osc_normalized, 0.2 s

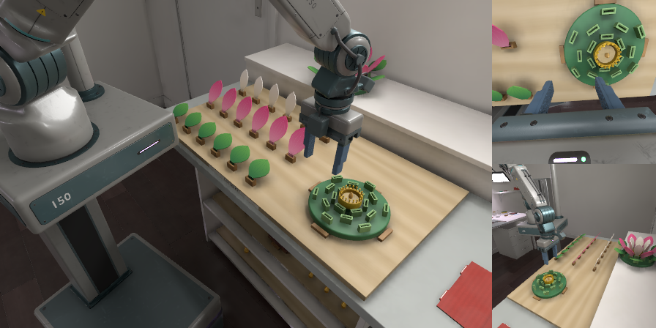R 489 322 129, 0 -3 -100, 98 -22 1, 65. Base. Camera 689 -186 549, -48 61 -63, 79 61 -2

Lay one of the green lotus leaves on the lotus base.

[-0.294, -0.032, -0.061, -0.021, 0.003, 0.008, -0.18, 0.000, 0.000, 0.000]
